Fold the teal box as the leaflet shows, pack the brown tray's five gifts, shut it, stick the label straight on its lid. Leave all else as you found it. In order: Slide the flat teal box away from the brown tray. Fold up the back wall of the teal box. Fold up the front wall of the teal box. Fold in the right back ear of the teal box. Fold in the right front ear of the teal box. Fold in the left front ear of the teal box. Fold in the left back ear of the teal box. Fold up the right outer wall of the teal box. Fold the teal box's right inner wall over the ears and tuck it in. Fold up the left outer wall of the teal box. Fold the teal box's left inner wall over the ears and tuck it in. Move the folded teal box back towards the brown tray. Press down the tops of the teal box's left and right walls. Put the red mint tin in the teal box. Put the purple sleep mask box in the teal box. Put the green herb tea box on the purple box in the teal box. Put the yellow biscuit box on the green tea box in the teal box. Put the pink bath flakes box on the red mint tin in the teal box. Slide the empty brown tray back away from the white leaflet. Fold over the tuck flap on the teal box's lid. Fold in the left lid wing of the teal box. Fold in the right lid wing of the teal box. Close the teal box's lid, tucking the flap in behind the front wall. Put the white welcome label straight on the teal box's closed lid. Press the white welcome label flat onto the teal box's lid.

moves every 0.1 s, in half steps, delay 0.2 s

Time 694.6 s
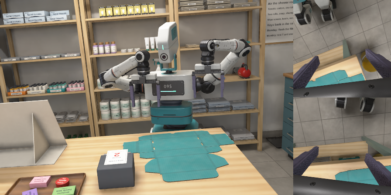C513 R492594598500600500597500477128e437560637 L575586596500600500597500477128e634529642

hold
R500496500 L500498500
R500488500e500488500 L500488500e500488500
R500478500e500478500 L500478500e500476500
R500468500e498468501 L500468500e500466500
R500460500e500460500 L500460500e500460500
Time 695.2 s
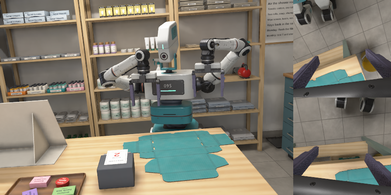C513 R492591598500600500597500477128e437557637 L575584596500600500597500477128e634526642

R500450500e503454501 L500450500e498456501
R500450500e503454501 L501450502e498458501
R500456500e500458500 L500456500e500460500
R500460500e500460500 L499460498e500460500
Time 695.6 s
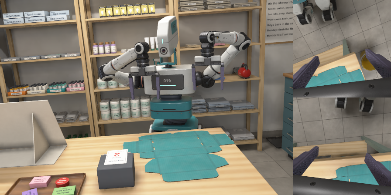C513 R492580598500600500597500477128e438547637 L575573596500600500597500477128e634517642

R500462500e500460500 L500460500e500460500
R500460500e500460500 L500460500e500460500
R500462500e500462500 L500462500e500460500
R500462500e500462500 L500462500e500460500
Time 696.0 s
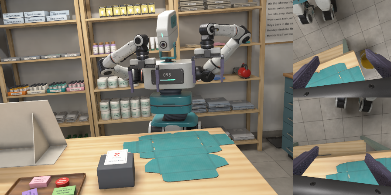C513 R492571598500600500597500477128e438538637 L575564596500600500597500477128e634508642

R500460500e500460500 L500460500e500460500
R500460500e500460500 L500462500e500460500
R500462500e500460500 L500462500e500460500
R500460500e500460500 L500458500e500460500
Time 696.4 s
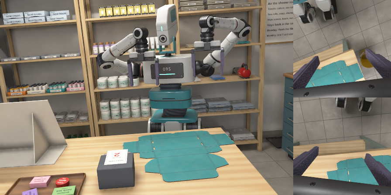C513 R492564598500600500597500477128e438531637 L575556596500600500597500477128e634501642

R500460500e500460500 L500460500e500460500
R500460500e500460500 L500462500e500460500
R500460500e500460500 L500460500e500460500
R500462500e500462500 L500460500e500460500
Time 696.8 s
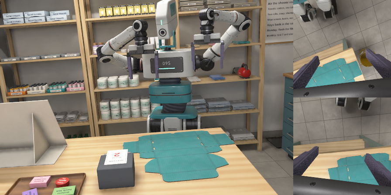C513 R492553598500600500597500477128e438520637 L575546596500600500597500477128e634490642

R500464500e500462500 L500464500e500462500
R500468500e498466501 L500470500e502464499
R500478500e496472500 L500478500e503468497
R500490500 L500488500
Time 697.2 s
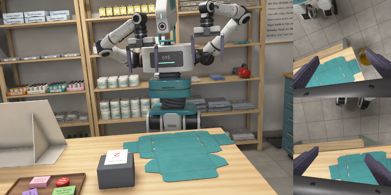C513 R492545598500600500597500477128e437512637 L575538596500600500597500477128e634481642

hold
hold
L500498500
hold
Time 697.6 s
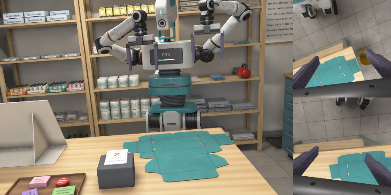C513 R492544598500600500597500477128e437510637 L575537596500600500597500477128e634479642

hold
B502500506
B508500520
R501500497 B515500537
R502500495 L503502497 B521501551
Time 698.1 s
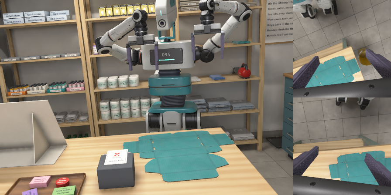C513 R494544596500600500598500480128e438510633 L577537596500600500598500480128e635479643

R503500497 B523502557
B522501555
B518501546
B512500531
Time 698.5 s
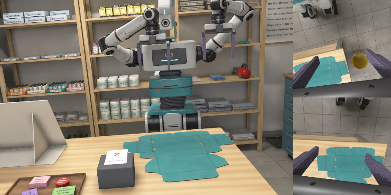C513 R511544580500600500600500496128e450510608 L593537595500600500600500496128e642479651

B505500513
R496500502 L496498500
hold
hold
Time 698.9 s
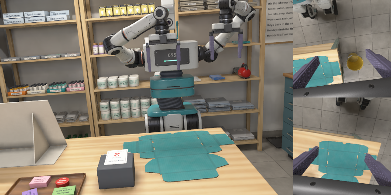C513 R517544576500600500600500502128e454510600 L598537595500600500600500502128e644479654

hold
L502500500
hold
hold
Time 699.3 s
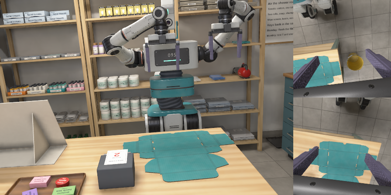C513 R517544576500600500600500502128e454510601 L597537595500600500600500502128e643479654

hold
E499508
E495532
E489564
E484594
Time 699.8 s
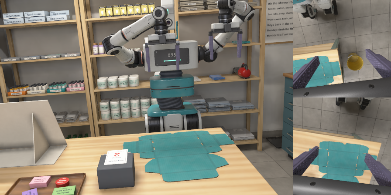C513 R517544576500600500600500502128e454510601 L597537595500600500600500502128e643479654

E481610
E481609
E485588
E491555
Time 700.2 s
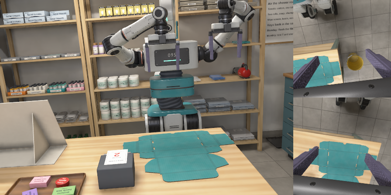C513 R517544576500600500600500502128e454510601 L597537595500600500600500502128e643479654

hold
hold
hold
hold
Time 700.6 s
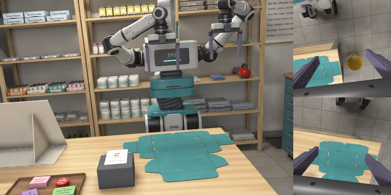C513 R517544576500600500600500502128e454510601 L597537595500600500600500502128e643479654

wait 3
L502500500
L508498498499498502500
L517494494495496503500
L527490492493494506500
L537488489491492506500e522514524
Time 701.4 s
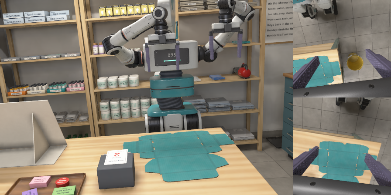C513 R516544576500600500600500502128e454510601 L598537595499600500600501502128e644480654

L544488488490492509500e526518531
L551488488488490511500e532526534
L558490486486488511500e537534535
L565492487484488512500e539542536
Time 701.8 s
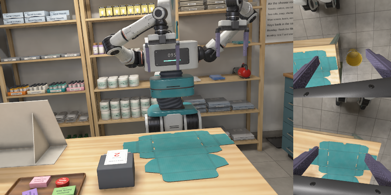C513 R516544576500600500600500502128e454510601 L607534592493599492599508508128e652485661

L567496489485490514500e542550538
L569502488486490518500e541558536
L569510486484490518500e540568532
L566518485484490518500e539578526
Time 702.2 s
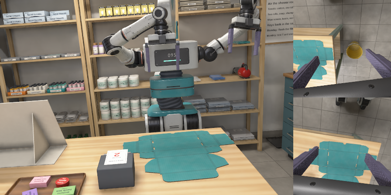C513 R517544576500600500600500502128e454510601 L620532590485597481597518514128e659493668

L560528484486492520500e535584519
L548536479486496520500e531590509
L536544471486500520500e524594498
L521550464487502522500e518598488
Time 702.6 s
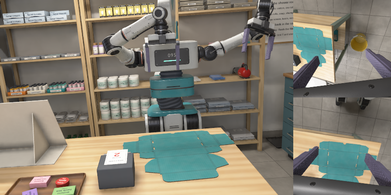C513 R517544576500600500600500502128e454510601 L636537586469589466591538517128e669516674

L503554458487506522500e512600471
L488558447488508519500e502596456
L475566438494506518500e492592446
L462572427500502516500e481584428
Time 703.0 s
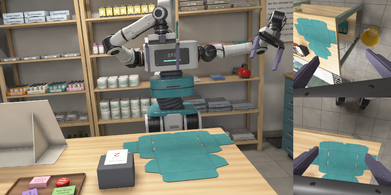C513 R517544576500600500600500502128e454510601 L639549577453578458583555509128e671538668

L454586418509498514500
L445592414514498509500
L432590417517498502500e458542409
L418584422518500496500e453526410
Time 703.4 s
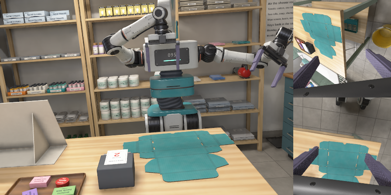C513 R517544576500600500600500502128e454510601 L630566560443573462576564510128e665555649

L411572426514502491500e446514410
L407560433510504483500e443502413
L408548439509506477500e440490417
L413536444506506474500e437480422
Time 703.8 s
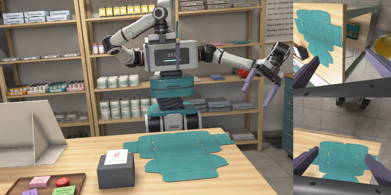C513 R517544576500600500600500502128e454510601 L611584543446580473579559516128e653559628

L420526449502506473500e434476429
L432516454497506470500e439470440
L443506458495504468500e443462450
L452496460493504469500e443460456
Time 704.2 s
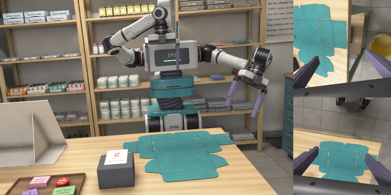C513 R516544576500600500600500502128e454510601 L591591531462590479590541512128e638553611

L461490464491504471500e446464463
L468486468489502472500e452468472
L475482471488502474500e458470477
L482480473489502478500e465470483
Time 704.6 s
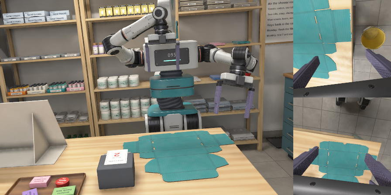C513 R516544576500600500600500502128e454510601 L581590523484595475598519508128e625544603

L487482478490500484500e472474486
L490484482493500487500
L493488487494500491500
L495492495497502495500
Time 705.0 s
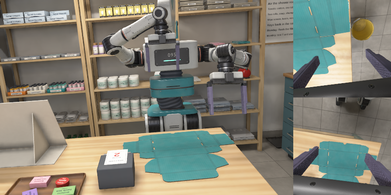C513 R517544576500600500600500502128e454510601 L577586517499595468600504506128e618539599

L500498498
hold
hold
hold
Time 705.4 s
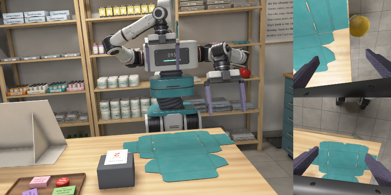C513 R517544576500600500600500502128e454510601 L577585516502594466600500505128e617538599

hold
R502502501
R507504503501504496500
R515506503502508491500
R524506505506510488500e496504501
R533508509507512486500e494504501
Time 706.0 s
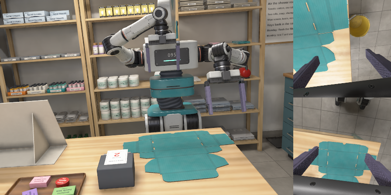C513 R518545576502600500600498499128e453511601 L577585516502594466600500505128e617538599

R540510513508518482500e492506500
R545512516513522476500e486508501
R551508517516526474500e486510501
R560504519520532473500e487516499
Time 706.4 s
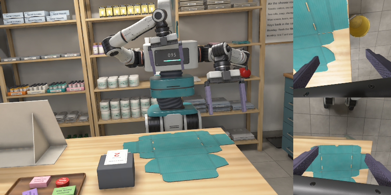C513 R526547579515599505598486487128e452512601 L577585516502594466600500505128e617538599

R565500524526536469500e487516499
R570492527532538468500e485520499
R571484525537542467500e480518503
R573474522543546465500e478518503
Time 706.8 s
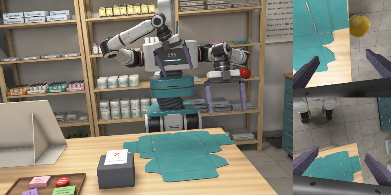C513 R539547584539591515586470459128e449515601 L577585516502594466600500505128e617538599

R572464520552550465500e478522503
R569454513560552466500e476524503
R564446504568554464500e476526503
R559438490576556464500e475526506
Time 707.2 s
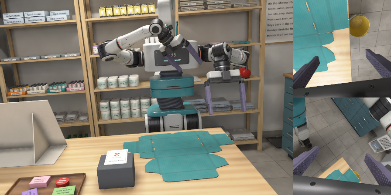C513 R555541588567570525556474421128e445519601 L577585516502594466600500505128e617538599

R550432476583556466500e479526505
R538432458591554467500e473524508
R523434441596554463500
R509442422601554464500
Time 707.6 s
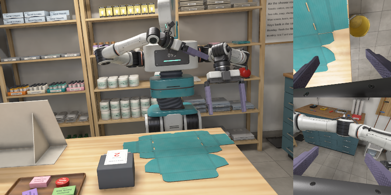C513 R568527585591534522515521403128e440524602 L577585516502594466600500505128e617538599

R493454407604550463500
R477472392608550461500
R460492380610550460500
R444514373609550456500
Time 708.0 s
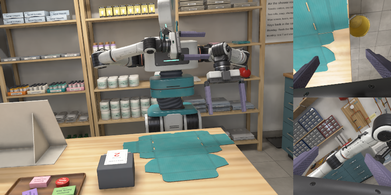C513 R568515567600499495498584446128e434530604 L577585516502594466600500505128e617538599

R427536369607552455500
R412556368600554454500e480524511
R396574372594558454500e484520510
R381586376584562456500e491516506 L500500500
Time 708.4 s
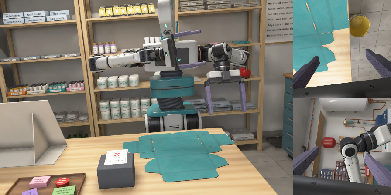C513 R557518542589490456519597515128e431533607 L577585516502594466600500505128e617538599

R368592381575566460500e497516503
R355592390566570466500e500510500
R346590400558570474500e509506494
R345584415554568483500e518504488
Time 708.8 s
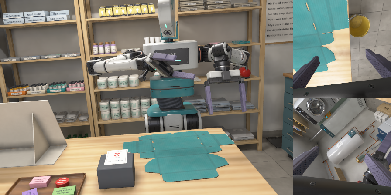C513 R527540511552510415570552549128e428538608 L577584516502594466600500505128e617538599

R354578437552562492500e523498484
R374572463551552497500e530502481
R398564485549542497500e529500483
R421562504546532495500e525498486
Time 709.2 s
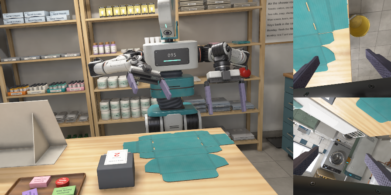C513 R497557496515539409592528527128e431539606 L577585516502594466600500505128e617538599

R442556517544524494500e527498483
R459554526542518494500e525498486
R471548533539514493500e522500489
R482542537537510489500
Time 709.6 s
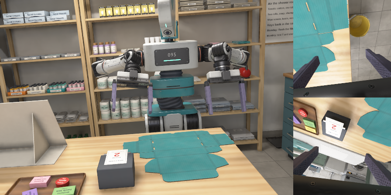C513 R477573497495572431598516510128e438539602 L577585516502594466600500505128e617538599

R490534537533508490500
R498526535529504491500
R501520531523502493500
R504516526519502494500
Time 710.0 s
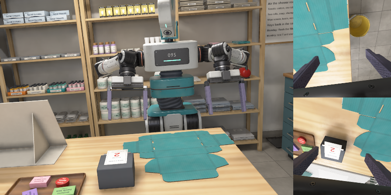C513 R474581505497588453600506506128e441539601 L576585516502594466600500505128e617538599

R505512519515502494500
R501506512509500496500
hold
R499502502
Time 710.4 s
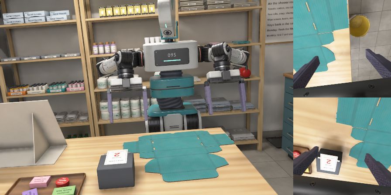C513 R475584510501594465600501506128e443539600 L577585516502594466600500505128e617538599

hold
hold
hold
R499542496500502500460 L499542496500500500460
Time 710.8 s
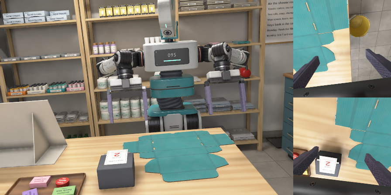C513 R475585510502594466600500506128e443539600 L577585516502594466600500505128e617538599

R500584492500502500460 L498584492500500500460
R500600490500500500460 L500602490500500500460
R500596492500500500460 L500596492e497538503
R499592496500500500460 L499590494498500500460
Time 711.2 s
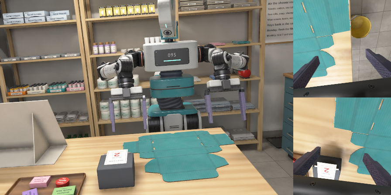C513 R474599509502594466600500505096e444546600 L576600514502594466600500505120e616546599

R500584498500500500460 L499582494498500500460
R500562498498500500460 L500562498500500500460
R500538502498500500460 L500538502500500500460
R501524504500500500460 L500526502500500500460
